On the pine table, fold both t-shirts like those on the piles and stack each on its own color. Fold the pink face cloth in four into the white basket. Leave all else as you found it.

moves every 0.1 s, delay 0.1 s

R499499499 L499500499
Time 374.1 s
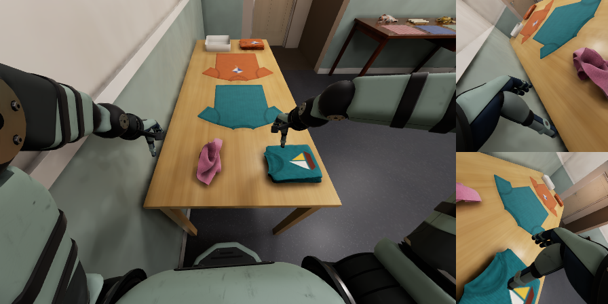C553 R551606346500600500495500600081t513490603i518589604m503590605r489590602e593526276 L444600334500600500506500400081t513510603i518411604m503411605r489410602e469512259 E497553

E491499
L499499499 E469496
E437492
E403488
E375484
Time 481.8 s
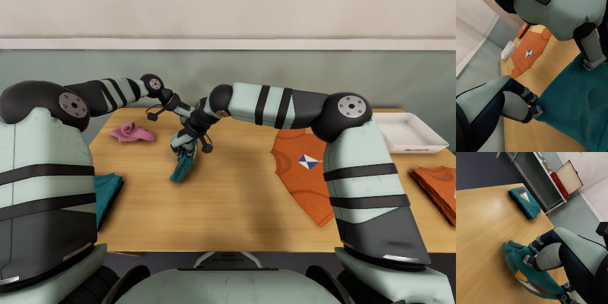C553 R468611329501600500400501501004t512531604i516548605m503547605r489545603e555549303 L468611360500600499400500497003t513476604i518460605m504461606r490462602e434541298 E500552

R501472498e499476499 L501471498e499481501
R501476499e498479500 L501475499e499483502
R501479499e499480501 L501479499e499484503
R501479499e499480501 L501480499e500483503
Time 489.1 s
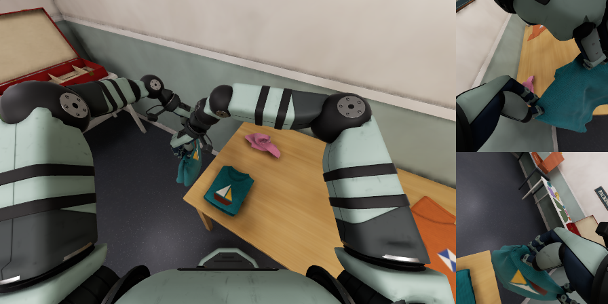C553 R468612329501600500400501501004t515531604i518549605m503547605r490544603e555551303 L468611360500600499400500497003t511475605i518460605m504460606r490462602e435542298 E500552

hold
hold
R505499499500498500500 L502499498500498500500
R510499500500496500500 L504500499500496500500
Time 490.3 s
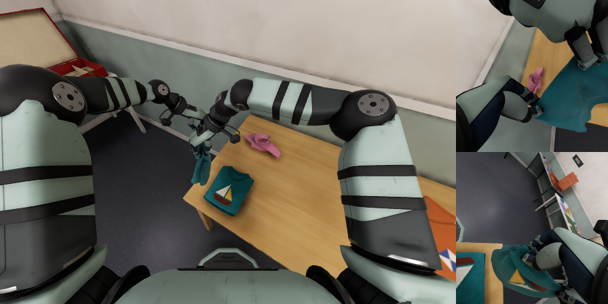C553 R485612332503600500404503472004t515532604i518549605m503547605r490543602e563548302 L476611362503600501405503468003t511475605i518460605m504460606r490462602e441534294 E500552

R525500504501488499500 L513500500501488499500
R525500505501488499500 L514500500501489499500
R525500506500489498500 L514501500501489499500
R525501506500489498500 L514500501501488499500
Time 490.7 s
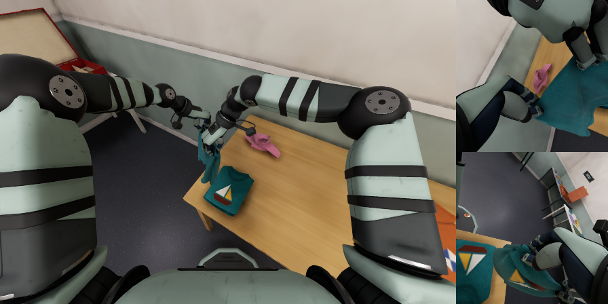C553 R496612335504600502411505454003t516532604i518549605m503547605r490543602e565546301 L482612362504600503413505451003t510475605i518460605m504460606r490462602e444531292 E500552

R526501506501488498500 L514501501501488499500
R526501507501488499500 L515501500501489498500
R526500508501488499500 L516501500501489498500
R526501508501489498500 L516501501501488499500
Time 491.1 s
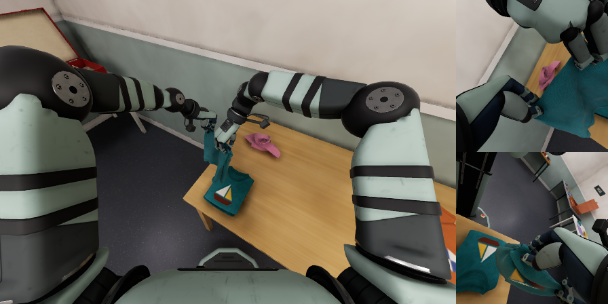C553 R506613338505600504419506441003t516532604i518549605m503546605r490543602e564543300 L488612363506600504421507439002t510475605i518460605m504460606r490462602e449529290 E500552

R526502508501489498500r500499500 L516501501501489499500
R526502509501489498500 L516501501501489499500
R526503509501489498500 L517502501501489499500
R525502510502489499500 L517502501501489499500
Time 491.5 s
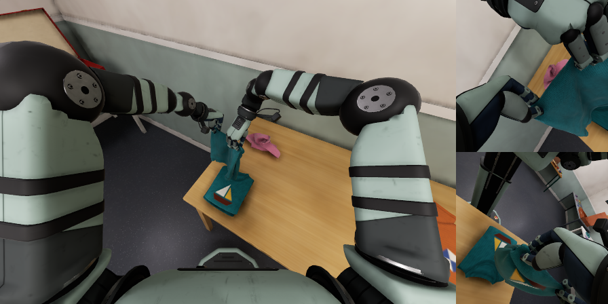C553 R517614342507600506430509429003t517532604i518549605m503546605r490543603e561542299 L494613364506600506432509427002t510475605i518460605m504460606r490462602e456528289 E500552

R525502510502490499500 L517502501502489499500
R525502510502490499500 L518502501502490499500
R525503510501490498500 L518503502502490499500
R525503511501490498500 L518503503501490499500
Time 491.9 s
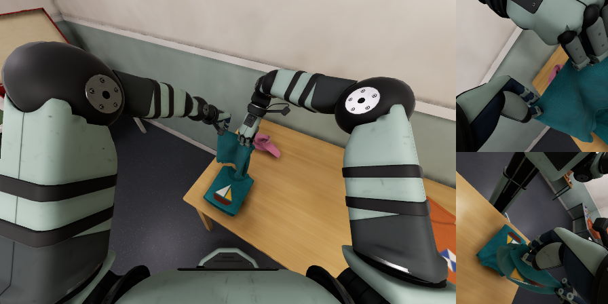C553 R527615347507599509441511420003t517532604i517549605m503546605r490543603e559542300 L502615366507599509444512418002t509475604i518460605m504460607r490462602e463528288 E500552

R523503511501491499500 L517503502501491499500
R521503509502492499500 L516503502501492499500e512507503
R515502506502494499500 L512502501502494500500e505507504
R510501503501496499500 L507500500501496500500e501506505
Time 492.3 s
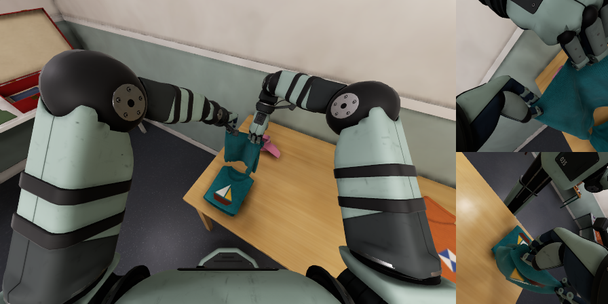C553 R535617352507599512451514414002t517533604i517549605m503546605r490543603e557544300 L508616367507599512454513412002t509475604i518460605m504460607r490462602e467530288 E500552

R504500501 L503499499
L500499499
hold
hold
